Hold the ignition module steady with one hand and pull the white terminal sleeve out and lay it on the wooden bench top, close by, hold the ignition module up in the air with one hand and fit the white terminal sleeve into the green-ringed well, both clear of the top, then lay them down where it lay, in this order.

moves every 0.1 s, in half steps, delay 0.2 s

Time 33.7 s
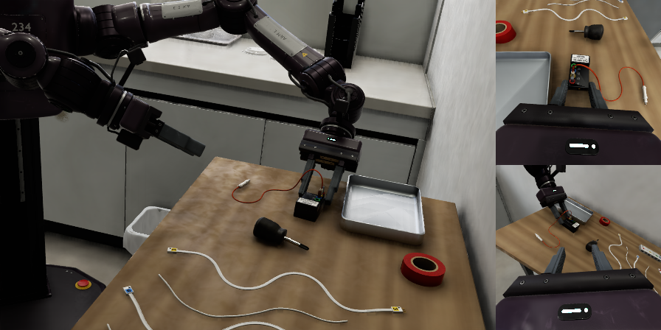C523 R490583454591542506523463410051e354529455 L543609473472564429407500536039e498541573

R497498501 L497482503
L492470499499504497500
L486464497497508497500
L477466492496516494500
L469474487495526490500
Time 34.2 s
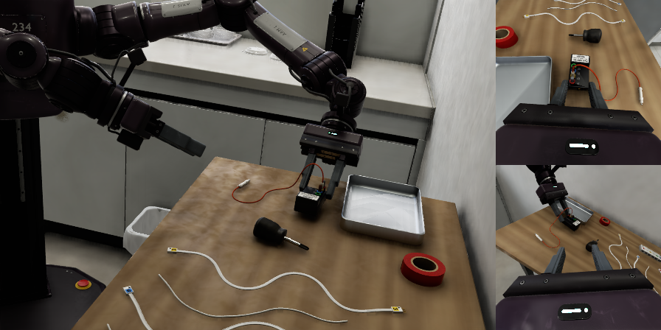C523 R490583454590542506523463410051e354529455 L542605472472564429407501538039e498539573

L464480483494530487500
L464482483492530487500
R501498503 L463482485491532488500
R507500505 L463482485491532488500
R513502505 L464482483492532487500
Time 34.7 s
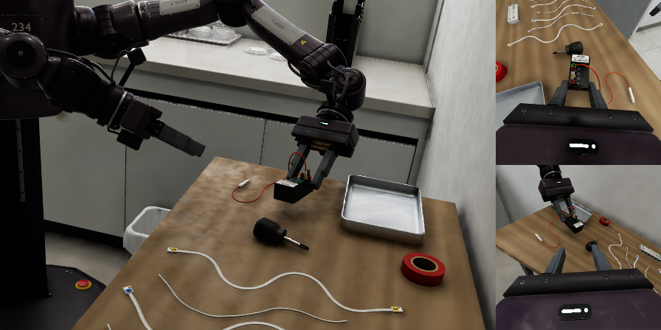C523 R490583454590542506523463410051e354529455 L534599468461564434421513559039e497536569

R519500507 L462482482492532487500
R521500507 L462482482494532487500
R519502507 L463484485494532487500
R513502505 L463484485492530487500
R508500503 L466482483492530487500
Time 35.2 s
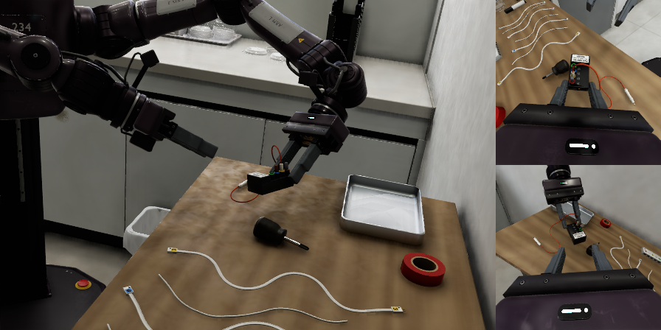C523 R495583456590542506523463410051e358531457 L525595463449566444445526579039e496533561

L465482485494530487500
R497498501 L467484486493528489500
L476488489495522492500
L483492494498514495500
L490496498499506497500
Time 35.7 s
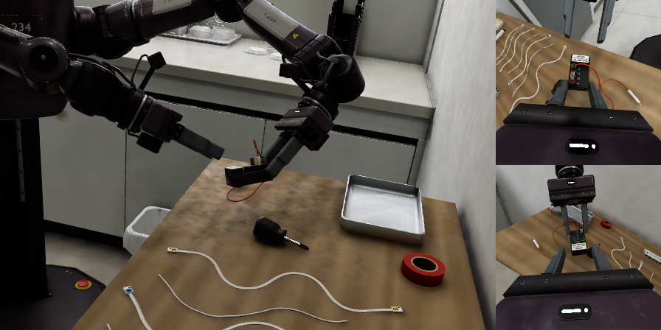C523 R497584456591542506523463410051e361532457 L517592458443568455472536589039e494531554

L495496502
hold
hold
hold
hold
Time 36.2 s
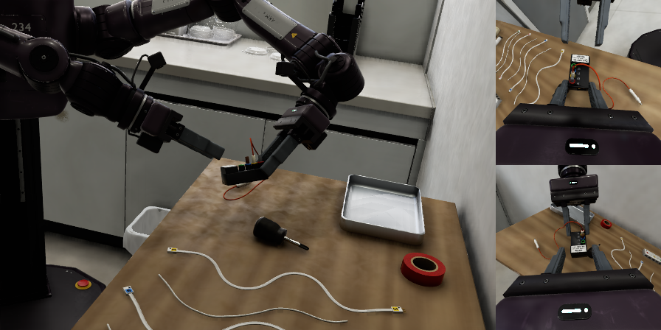C523 R497584456590542506523463410051e361532457 L515591458442569457477537590039e493531552

hold
hold
hold
hold
hold
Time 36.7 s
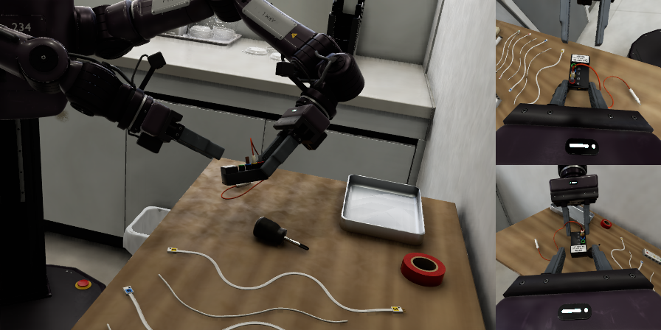C523 R497584456590542506523463410051e361532457 L515591458442569457477537590039e493531552

hold
hold
hold
hold
hold
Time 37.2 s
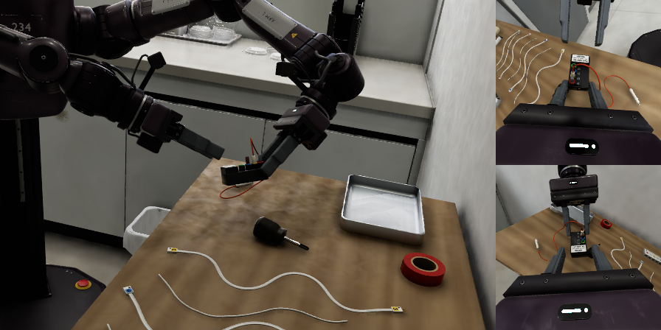C523 R497584456591542506523463410051e361532457 L515591458442569457477537590039e493531552

hold
hold
hold
hold
hold
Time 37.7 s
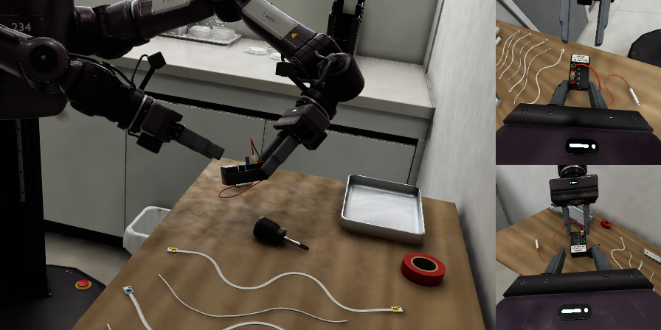C523 R497584456590542506523463410051e361532457 L515591458442569457477537590039e493531552

hold
hold
R501500503
R509504503
R520510503
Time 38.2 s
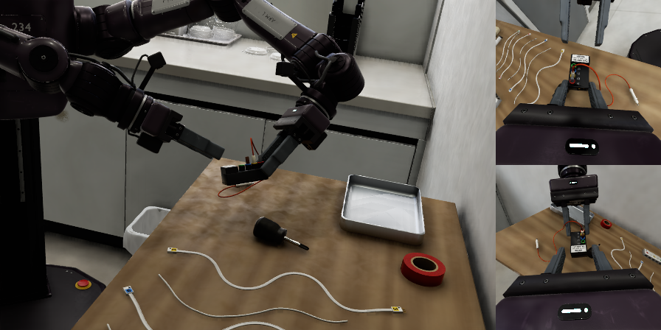C523 R497584456591542506523463410051e361532457 L515591458442569457477537590039e493531552

R529518502
R534524500
R536526500
R533522501
R529516502
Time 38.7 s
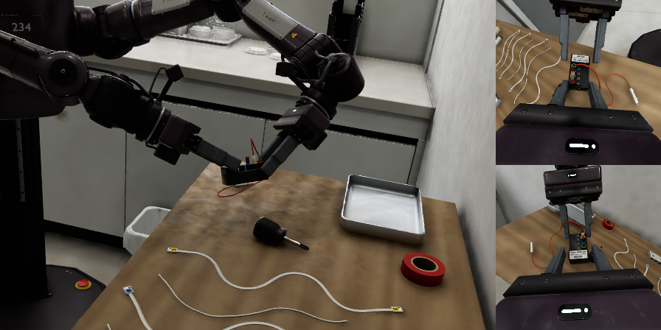C523 R506589456590542506523463410051e368537460 L516591458442569457477537590039e493531552

R518508502
R508504503
hold
R497498501
R497498501498500499460
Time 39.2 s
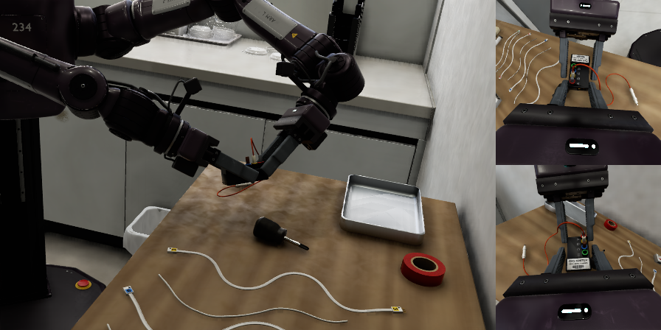C523 R512593456590542506523463410051e375543463 L516591458442569457477537590039e493530552

R497498501500500500460
R497498501500500500460
hold
R496496501501502498460
R495496502501500498490
R496496501500500500490
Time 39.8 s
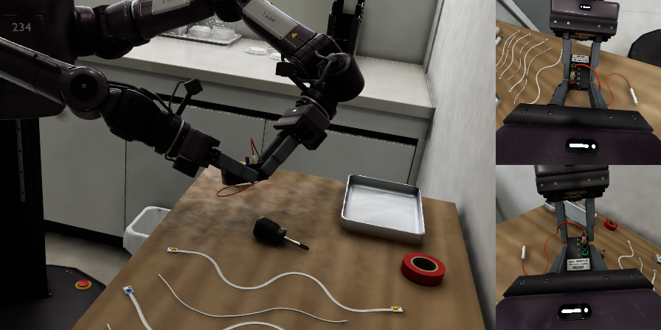C523 R512593456590542506523462410040e375543464 L516591458442569456477537590039e493531552

R496498501500500500490
hold
hold
R496496501
hold
hold
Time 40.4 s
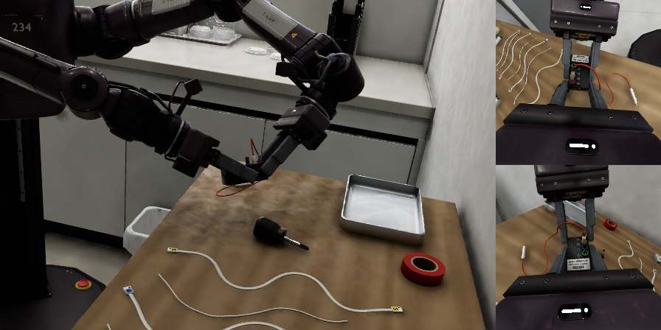C523 R512593456591542505523462410040e375543464 L515591458442569457477537590039e493530552

hold
L497498503500500500510
L497498503500500500509
hold
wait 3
L497496501
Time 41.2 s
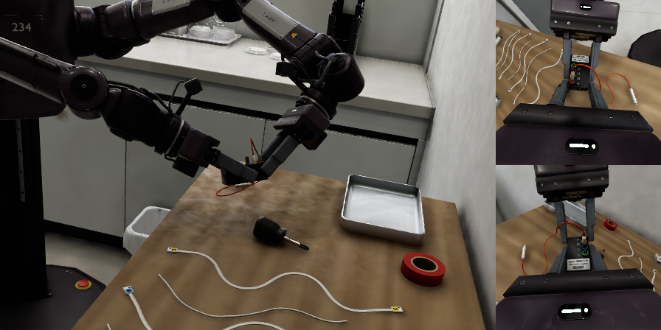C523 R512593456591542505523462410040e375543464 L515591458442569457477537590047e493531552

L503494503
L510492508
L519488511
L525484513498500499467
L521480512
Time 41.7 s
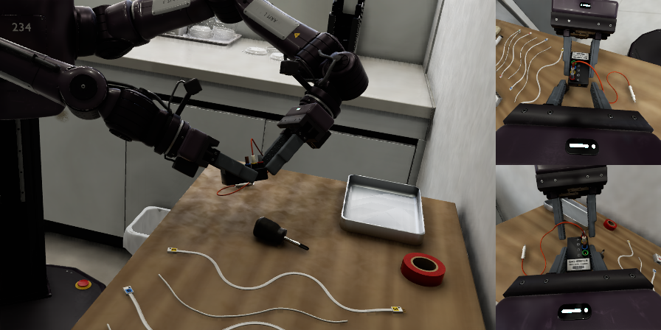C523 R512593456591542505523463410040e375543463 L518590459442569457477537590048e493531552

L514478509
L507476505
L503476503
L499476502501500498500
L496478501
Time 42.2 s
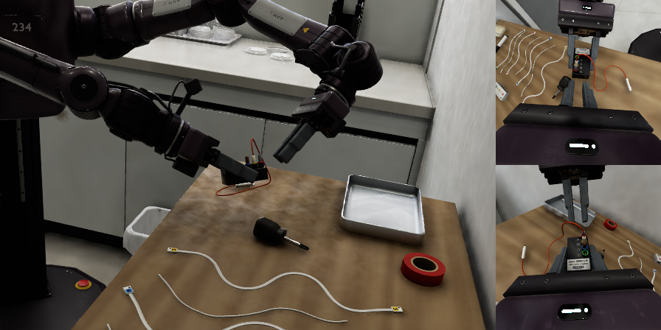C523 R512593456591542505523463410040e375543463 L523585461442569456477538590015e494533551

L487480500501498496500
L478482501502498494500
L470484500503498492500
L471486498501496492500
L477490500500496494500
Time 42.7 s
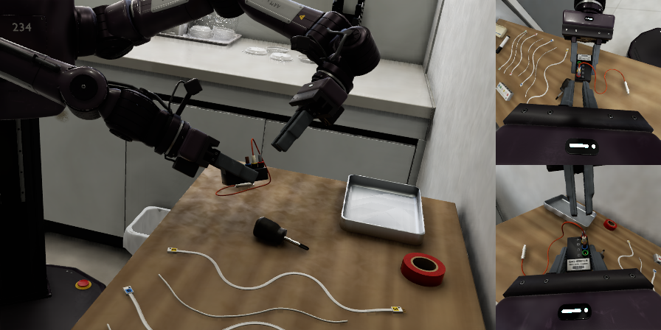C523 R512593456591542505523463410040e375543463 L521580460445571456477537590015e492528552

L485494501501498496500
L493496502
hold
hold
hold
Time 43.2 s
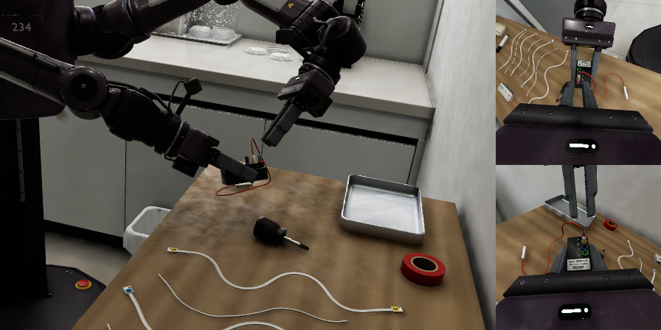C523 R512593456591542505523463410040e375543464 L517579460449574456477537590015e489522555

hold
hold
hold
L496498501
L494498500
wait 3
L494500500
L488502498501500498500
L482506496
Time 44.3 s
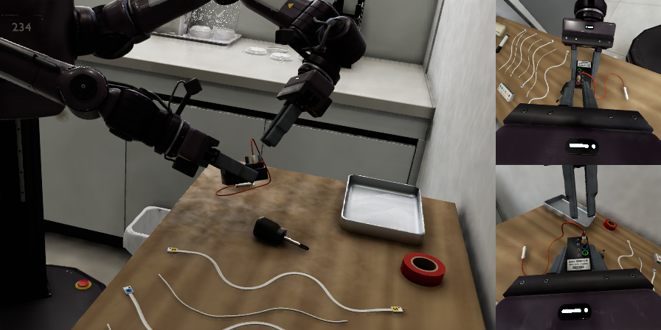C523 R512593456591542505523462410040e375543464 L517579460449574456477537590015e489522555

L477510492499500497500
L477512492499500496500
L477510492
L479508493501500498500
L485506495
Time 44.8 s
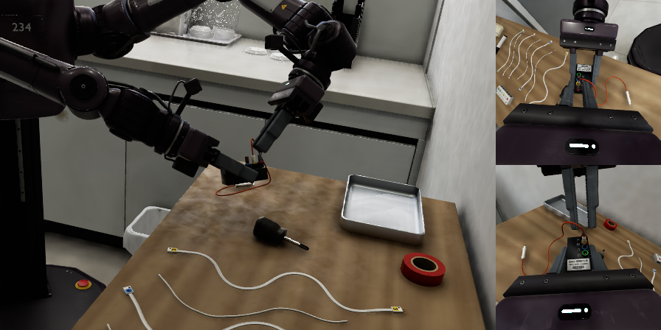C523 R512593456591542505523463410040e375543464 L513582458450575456478538590015e488520554

L488504498
L492502499
hold
hold
L497498501500500500485
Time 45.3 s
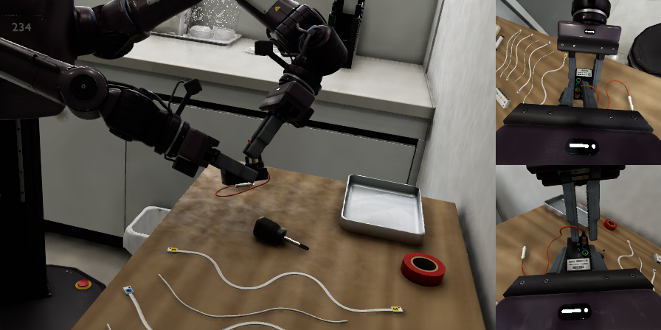C523 R512593456591542505523462410040e375543464 L510584456451575456478538590015e487520554

hold
hold
hold
hold
hold
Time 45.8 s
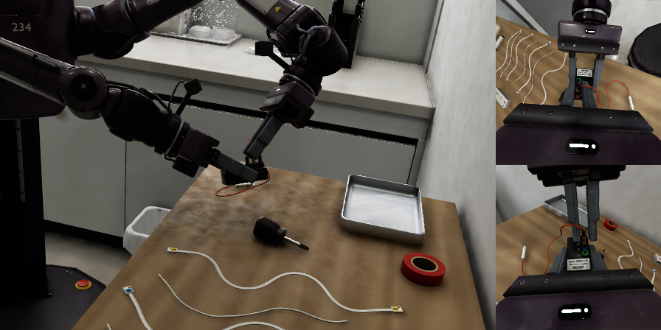C523 R512593456591542505523462410040e375543464 L510584456451575456478538590006e488520554

hold
L495494502
L494492504
L494488504
L492484505
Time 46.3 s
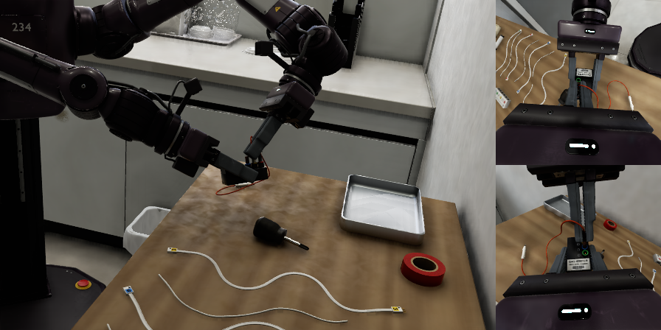C523 R512593456591542505523462410040e375543464 L510584456451575456478537590004e488520554

L492480505
L491478507
L488474509
L488470510
L492478510
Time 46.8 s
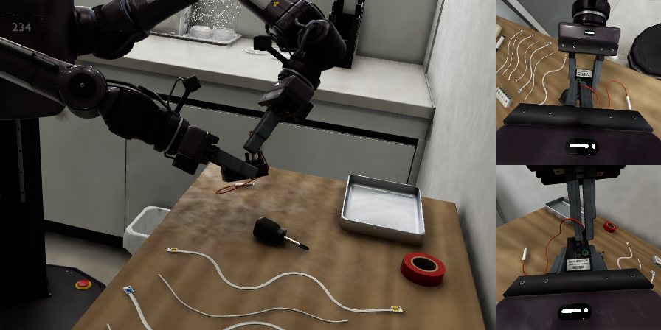C523 R512591456591541506523462410040e375543463 L510582457451576456477538590004e487518555

L493484508
hold
hold
hold
hold
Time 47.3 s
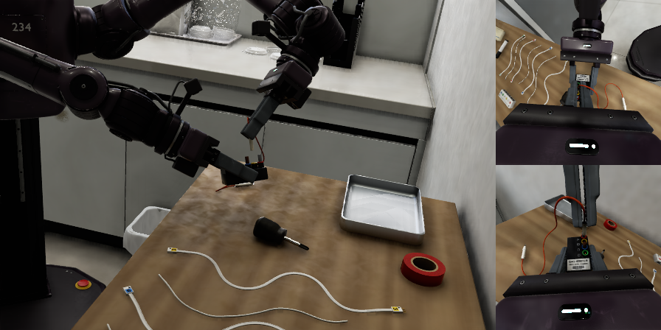C523 R512593456591542505523463410040e375543464 L508576459451575456478538590004e486516558

hold
hold
hold
hold
hold
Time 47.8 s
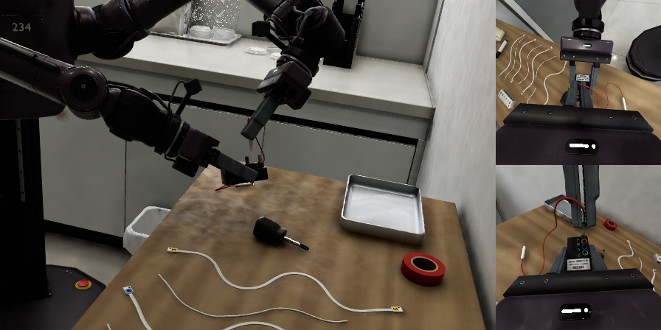C523 R512593456591542505523462410040e375543464 L508577459451575456478538590004e486516557

hold
hold
hold
hold
hold
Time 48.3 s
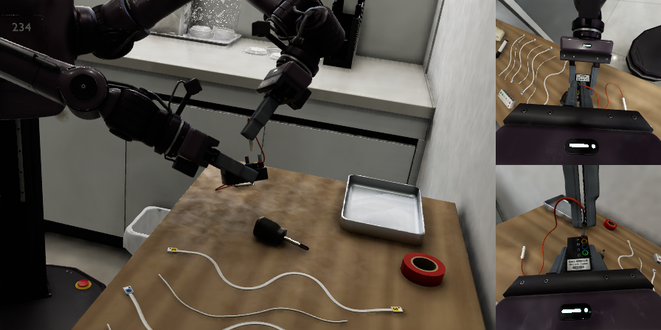C523 R512593456591542505523462410040e375543464 L508577459451575456478538590004e486516557

hold
hold
L503496503502496501500
L512494507503490503500
L524494509502482507500
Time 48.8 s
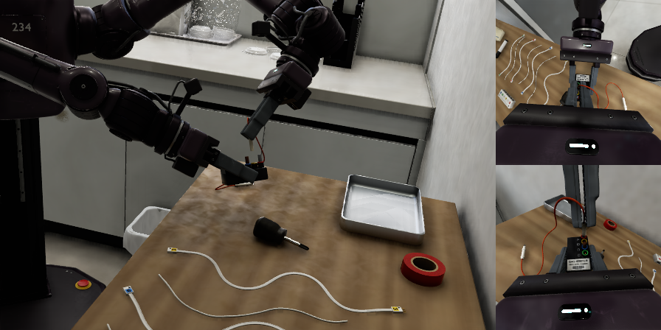C523 R512593456591542505523462410040e375543464 L508577459451575456478538590004e486516557

L534496512503474510500
L540504519504470512500
L541514523506470513500
L541524528506470513500
L540532531505470510500
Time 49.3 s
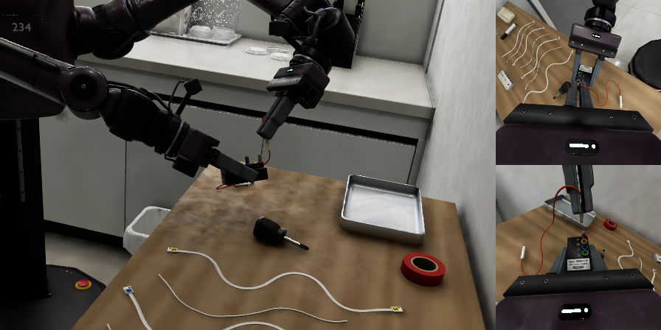C523 R512593456591542505523462410040e375543464 L516577461454573450458532585004e488519561

L539536533505470510500
L540536536506470513500
L541536534506468513500
L541536534505468510500
L541536534505470510500
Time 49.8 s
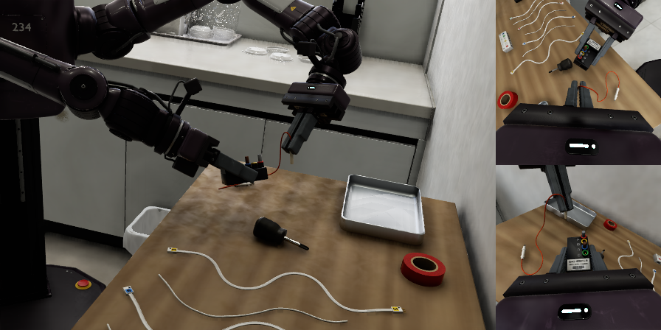C523 R512593456591542505523462410040e375543463 L529586469461571441432521570004e491524568

L540536536506470513500
L540538536506470513500e509524505
L541536534505472510500
L536532530505474510500
L528532527505476510500
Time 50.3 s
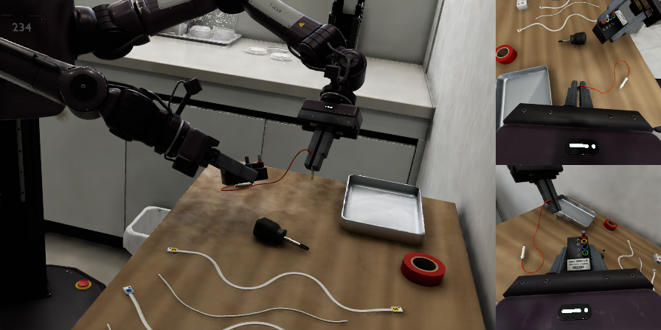C523 R512593456591542505523462410040e375544463 L541597478471570435412508548004e494530574

L519526519502484505500
L509516510501492503500
L501508504
L497506503
hold
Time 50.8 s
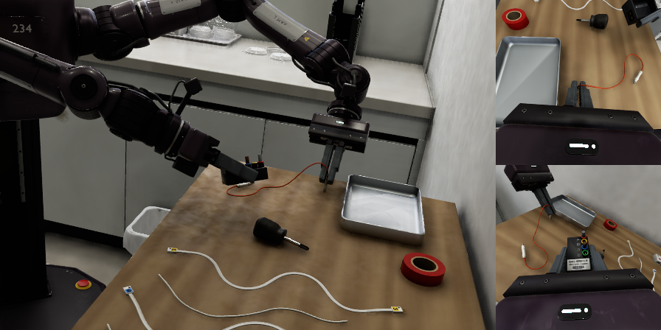C523 R512593456591542505523462410040e375544463 L549605484478571433405500531004e495534576

hold
hold
L496498501
L496498501500500500512
hold
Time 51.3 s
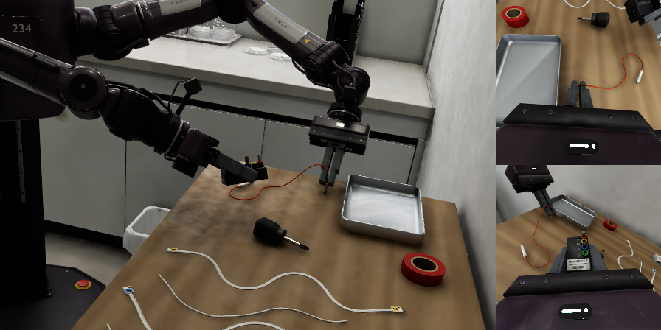C523 R512593456591542505523462410040e375544463 L549606484478571433405500531004e496535576

hold
hold
hold
hold
L495496502
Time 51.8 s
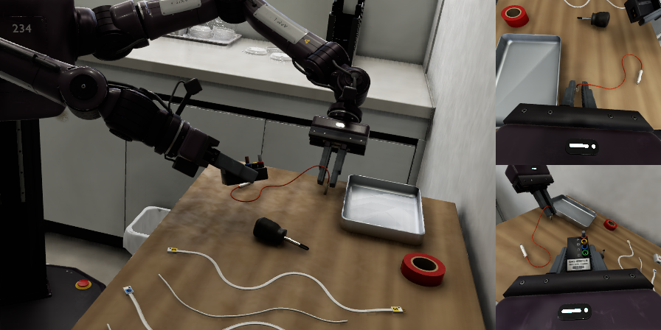C523 R512593456591542505523463410040e375544463 L549606484478571433405500531016e496535576

L498500506
L500502511
L503504516
L503506522
L504504529
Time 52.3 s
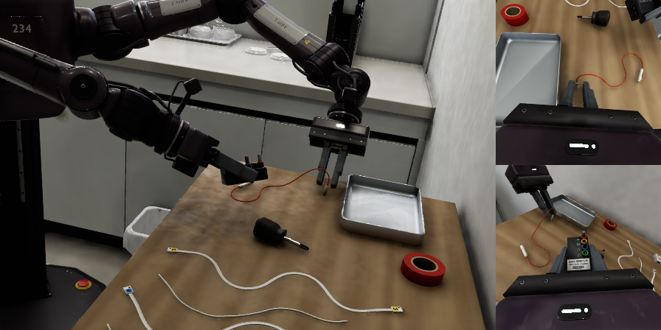C523 R512593456591542505523463410040e375544463 L550607485478571433405500531016e496535576

L506498532
L505496527
L503498520
L500498513
hold
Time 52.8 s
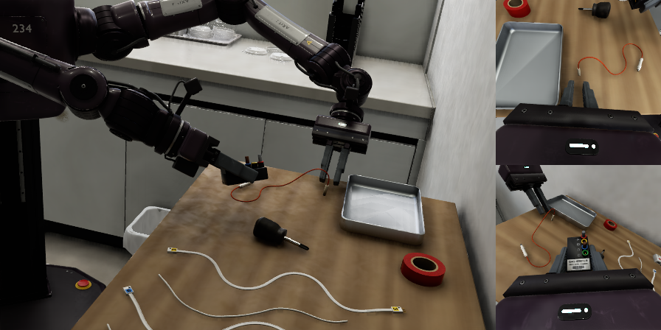C523 R512593456591542505523462410040e375544463 L552608492478570433405500531016e496536579

hold
hold
hold
L494496498503500499500
L492496493506500500500
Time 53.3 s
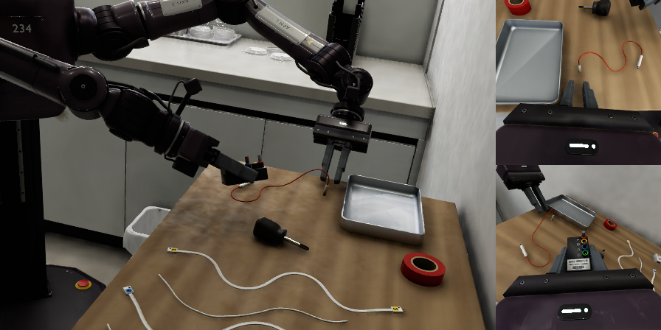C523 R512593456591542505523463410040e375544463 L553608493478570433405500531016e495536580

L490496486511500504500
L490496480517500506500
L490498475519500507500
L488496474519500507500
L487496476515502505500
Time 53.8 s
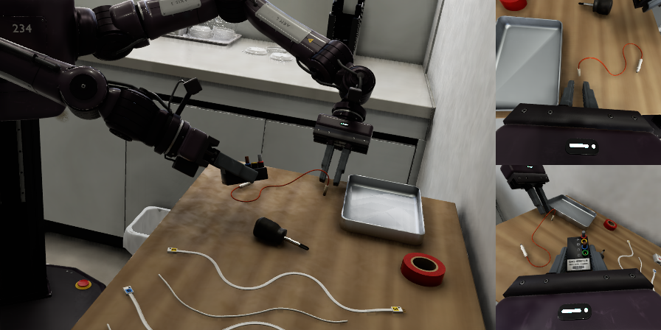C523 R512593456591542505523462410040e375544463 L552608490476575439405495531016e495534574

L488494479514502503500
L491492484
L490490486504500501500
L494492494
L495492496
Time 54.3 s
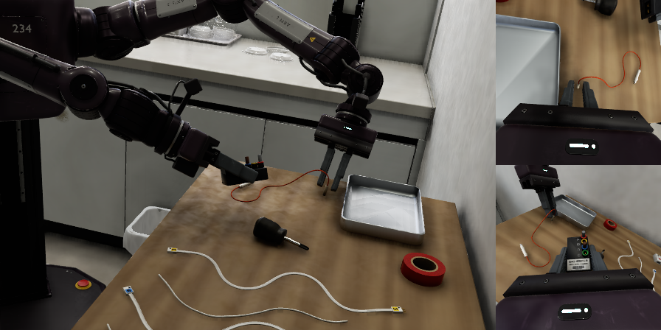C523 R512593456591542505523463410040e375544463 L549608483472582450406487531016e495532562

hold
hold
L496498501498500499484
hold
hold
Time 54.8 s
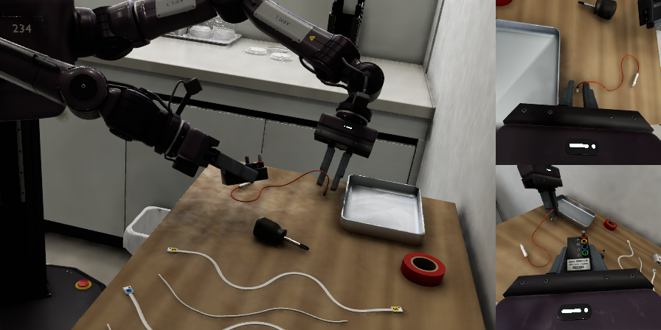C523 R512593456591542505523462410040e375544463 L549607481472582451406486530016e495532560

hold
hold
L497496503
hold
hold
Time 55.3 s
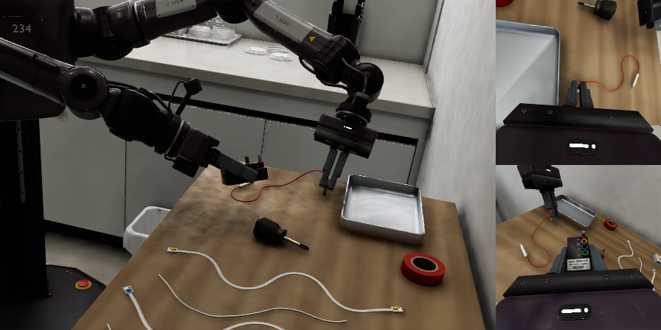C523 R512593456591542505523462410040e375544463 L549607481472582450406486531005e495532561

hold
L493490502499504497500
L491482501496510494500
L483470494492518493500
L474462489488526491500
L461456479487530489500
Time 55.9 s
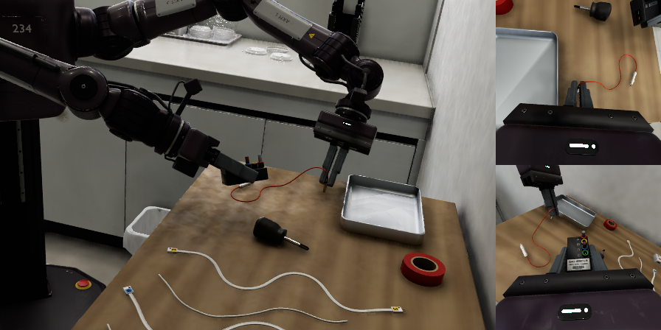C523 R512593456591542505523463410040e375544463 L548604481471582450407489536005e495531561

L453454472485530488500
L448452468485532488500
L447454470485532488500
L448454468485532488500
L448454468484532490500
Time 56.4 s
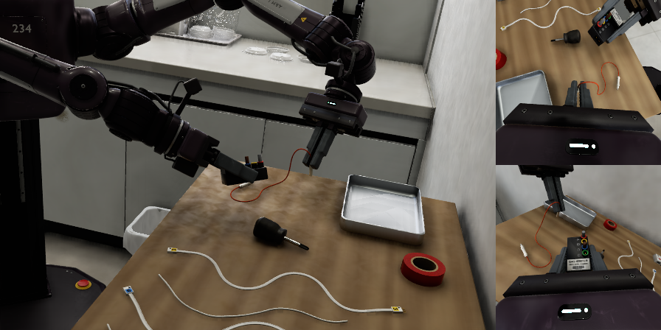C523 R512593456591542505523462410040e375544463 L537593474465578448421505562005e492526563

L448454468484530490500
L449454469483530488500
L449456471485532488500
L447460470487530489500
L444472473489528490500
